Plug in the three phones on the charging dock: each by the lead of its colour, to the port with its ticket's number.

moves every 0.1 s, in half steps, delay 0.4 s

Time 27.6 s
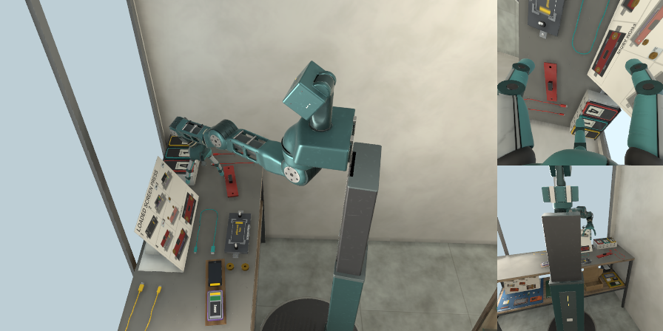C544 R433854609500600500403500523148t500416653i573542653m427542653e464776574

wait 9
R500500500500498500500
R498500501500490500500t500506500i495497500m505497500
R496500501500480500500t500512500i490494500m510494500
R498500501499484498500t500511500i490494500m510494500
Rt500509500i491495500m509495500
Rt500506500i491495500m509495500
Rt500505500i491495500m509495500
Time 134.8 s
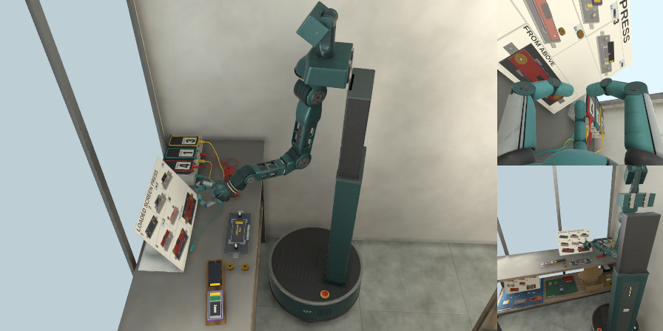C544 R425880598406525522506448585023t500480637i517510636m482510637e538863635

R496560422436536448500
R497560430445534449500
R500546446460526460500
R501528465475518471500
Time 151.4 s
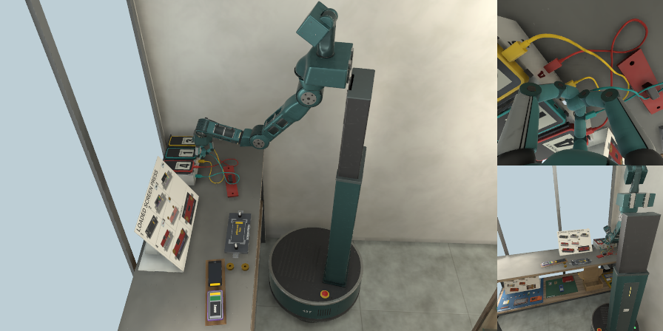C544 R426897680505600501545499411009t500488635i489494626m488507635e496845651

R487502499502500506500i497499497
R483502500503500507500t500513490
R483502500503500507500
R485500500i500500501
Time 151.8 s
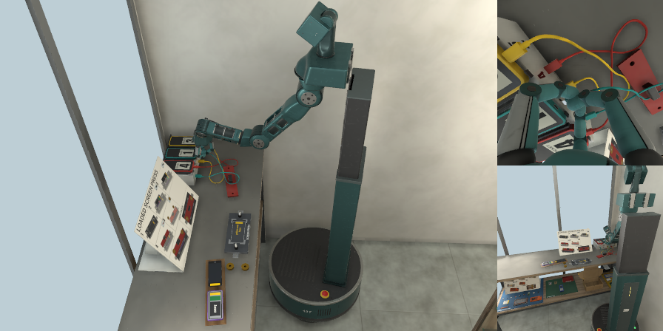C544 R426897680505600501545499411009t500488635i489494626m488507635e496845651

R489500500502500504500
R490498502501500508500
R489498500501500513500
R487496501502500514500
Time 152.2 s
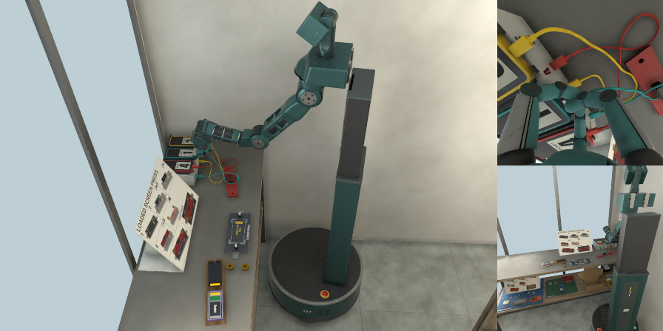C544 R423897680500600503545503411010t500489635i487492623m488507636e495845650

R485496500501500513500
R481494501
R477494501500500504500
R477494501
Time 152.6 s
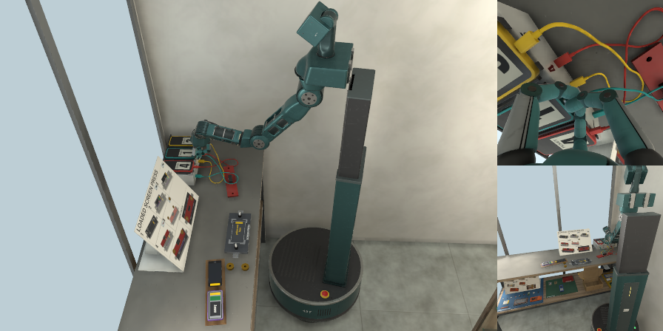C544 R421897680495600504544506411010t500489635i487492624m488507636e496845650

R477494501500500504500
R477494501t500512491m517490486
R477494501502500504500
hold
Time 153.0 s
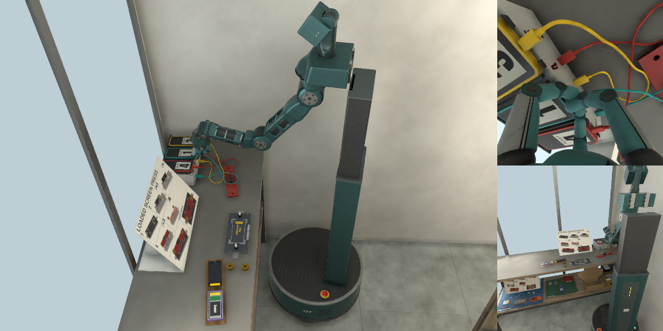C544 R420897680491599504544508411010t500489635i487492624m488507636e497846650

hold
hold
hold
R480494499t500508494m512493491
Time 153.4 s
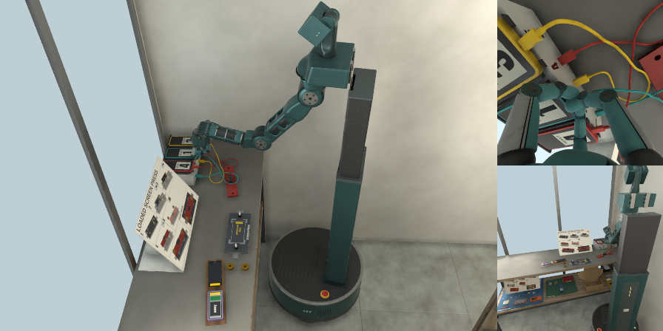C544 R420897680490599504544508411010t500489635i487492624m488507636e497846650

R483496500t500502499m503498498
R490498502t500499500m499500500
R496498502500500500500t500499500i502501500
R498500501t500498499i503501500m498501499
R501500502t500498499i503502500m498501499
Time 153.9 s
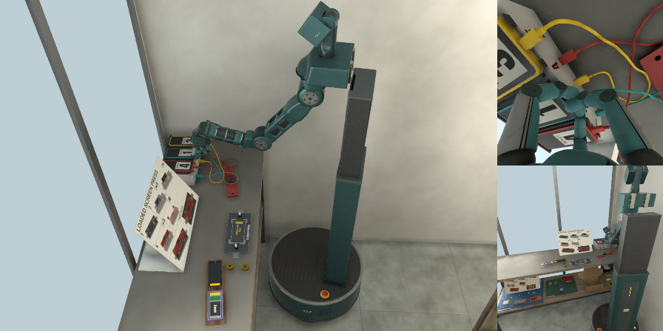C544 R420897680490599505544509411010t500489636i487492624m488507636e497846650

R503498501t500493500i512507506m494504500
R504496500t500486500i525514510m488507500
R506490500t500483502i527516510m482510503
R509482501t500485505i529517511m483510511
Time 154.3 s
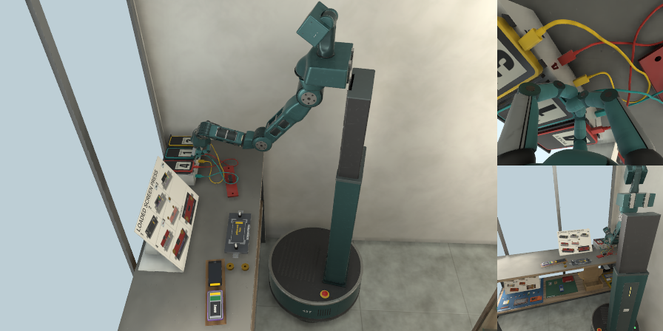C544 R420897680490599505545509411012t500486636i489493623m486508636e498847649

R520466501t500486511i526515515m485509516
R530450501t500485514i520512516m487507512
R546440501i513507511m492504507
R560434499499502498500t500495505i509505507m498501502
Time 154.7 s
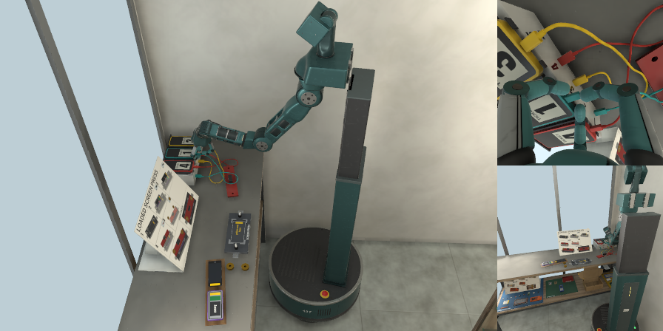C544 R421895680490599505544509411033t500471637i512507633m472516637e499848649

R569436495m501499501
R569444494m503498500
R556458494t500499500
R537474496499498498500
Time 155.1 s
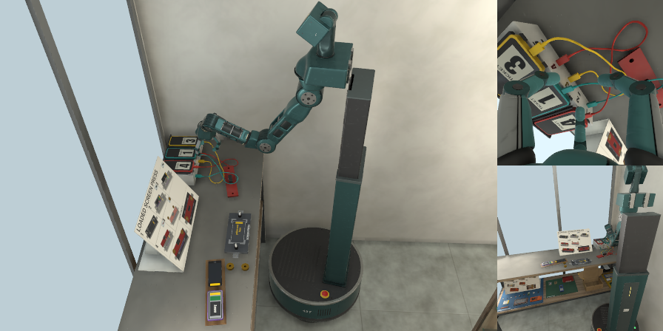C544 R429884680489599505544509411074t500455651i536521650m457525652e503850649

R518488497
hold
hold
hold
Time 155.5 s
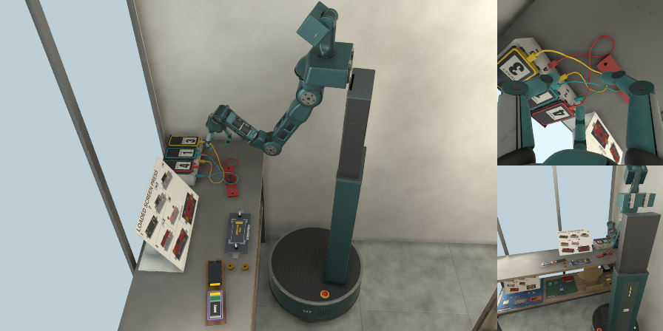C544 R442873679489599505544509410075t500455652i540523653m460523652e509854649

hold
hold
hold
hold
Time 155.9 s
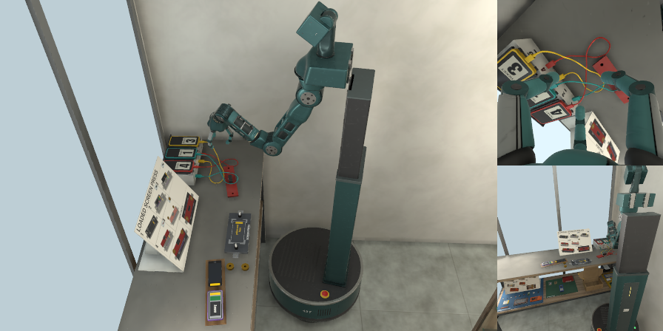C544 R443873679490599505544508411075t500454652i540523653m460523652e510854649

hold
hold
hold
hold
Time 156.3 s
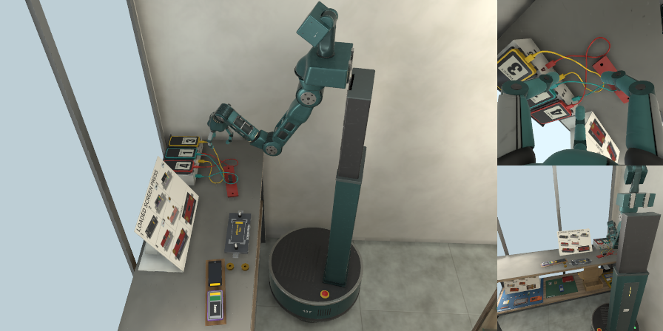C544 R443873679490599505544508411075t500454652i540523653m460523652e510854649

hold
hold
hold
hold
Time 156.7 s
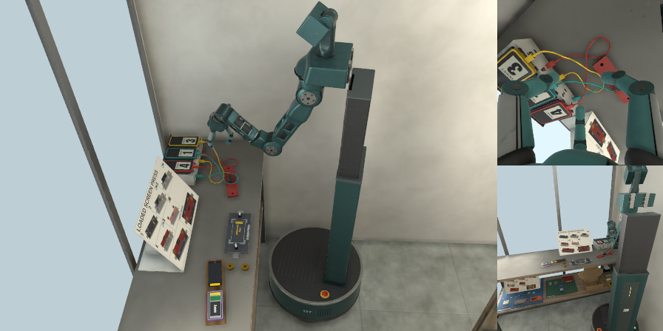C544 R443873679490599505544508411075t500454652i540523653m460523652e510854649

done
